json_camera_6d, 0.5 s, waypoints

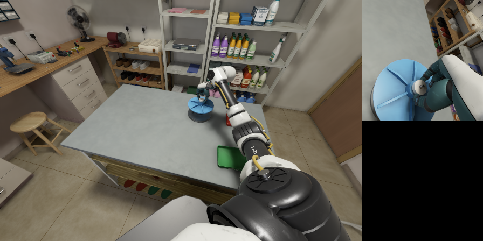R 129 -132 803, -1 69 72, -70 -52 49, 14, tips 14 26 124, 15 67 126, 6 44 74, -10 40 65, -22 40 59. Base. Head -33 45. Camera 1460, 1 -69 -73
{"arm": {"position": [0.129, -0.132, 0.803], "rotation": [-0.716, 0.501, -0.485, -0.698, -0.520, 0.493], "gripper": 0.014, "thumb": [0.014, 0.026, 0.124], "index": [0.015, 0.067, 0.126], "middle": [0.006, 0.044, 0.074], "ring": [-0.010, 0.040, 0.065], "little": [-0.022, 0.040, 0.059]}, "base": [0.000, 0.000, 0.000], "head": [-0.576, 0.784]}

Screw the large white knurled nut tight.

{"arm": {"position": [0.128, -0.132, 0.802], "rotation": [-0.969, -0.185, 0.164, 0.247, -0.699, 0.671], "gripper": 0.000, "thumb": [0.017, 0.043, 0.120], "index": [0.018, 0.048, 0.120], "middle": [0.007, 0.044, 0.068], "ring": [-0.010, 0.040, 0.060], "little": [-0.021, 0.040, 0.055]}, "base": [0.000, 0.000, 0.000], "head": [-0.575, 0.784]}
